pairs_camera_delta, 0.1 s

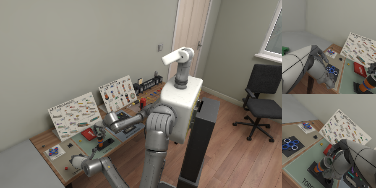R -303 304 1408, -5 84 53, -84 -33 44, 52, tips 13 17 134, 26 85 135, 7 85 135, -11 44 68. L -368 397 1213, -2 14 99, 100 5 1, 24, tips 15 -23 122, 17 -79 124, 7 -47 80, -11 -43 71. Base. Camera 1152, 5 -84 -53

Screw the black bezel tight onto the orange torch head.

R: position x=-1 y=+0 z=-1 rotation rx=+0.6 ry=-10.5 rz=-6.7 grip=+1 thumb thumb_x=+0 thumb_y=-1 thumb_z=+0 index index_x=+0 index_y=+0 index_z=+0 middle middle_x=+0 middle_y=+0 middle_z=+0 ring ring_x=+0 ring_y=+0 ring_z=+3 | L: position x=+0 y=+0 z=+0 grip=-1 thumb thumb_x=+0 thumb_y=+1 thumb_z=+0 index index_x=+0 index_y=+0 index_z=+0 middle middle_x=+0 middle_y=+0 middle_z=+0 ring ring_x=+0 ring_y=+0 ring_z=-1 | base forward=+0 left=+0 turn_left=+0.0
